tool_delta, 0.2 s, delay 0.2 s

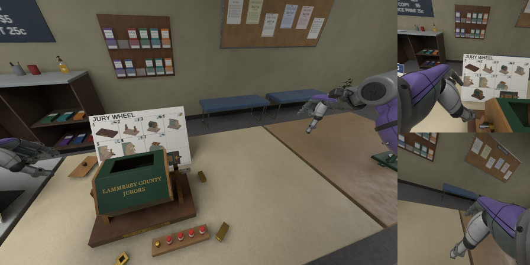R 401 257 447, -12 97 21, 21 -19 96, 62, tips 15 -6 124, 15 97 126, 6 44 74, -10 41 66. L -400 275 254, 49 81 33, 54 1 -84, 47, tips 15 -4 124, 15 -89 125, 6 -43 74, -10 -40 66. Base. Head -15 35. Camera 1348, 0 57 82, 100 0 0

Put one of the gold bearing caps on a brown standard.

R581461567512516487494t500504501i500500499m500500500r500500499 L500500500500500500499t500500500i500500500m500499500r500500500
